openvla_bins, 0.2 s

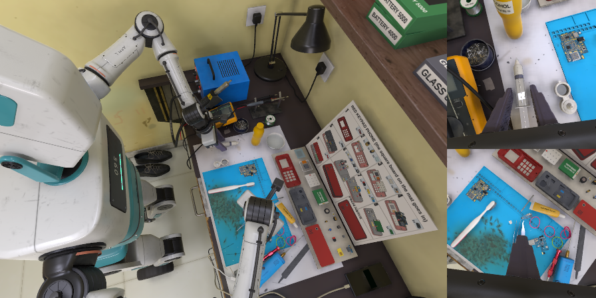R 122 210 767, 16 27 95, 71 63 -30, 0. L -4 -21 995, 37 37 86, 14 89 -44, 36. Base. Camera 898, 2 -45 -89

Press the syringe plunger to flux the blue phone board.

128 128 128 128 128 128 1 128 128 128 128 128 128 0 128 128 128
